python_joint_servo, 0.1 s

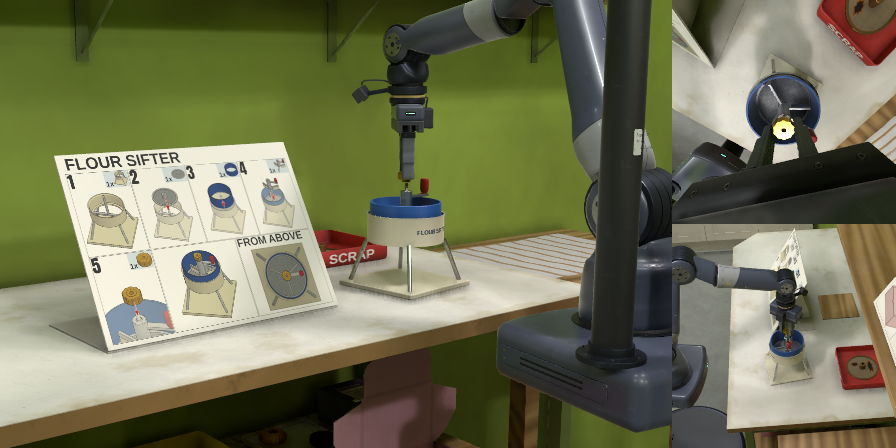R joints -12 28 75 -1 78 -50, 513 98 210, 0 -1 -100, 89 -46 0, 28. Torso joints 494. Base. Camera -968 1071 408, 86 -48 -16, -49 -87 1
arm.servo_j([-0.216, 0.481, 1.307, -0.010, 1.356, -0.879])
arm.gripper.move(0.028)
torso.move(0.494)
base.move(0.000, 0.000, 0.000)

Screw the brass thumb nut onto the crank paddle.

arm.servo_j([-0.217, 0.484, 1.319, -0.010, 1.342, -0.878])
arm.gripper.move(0.000)
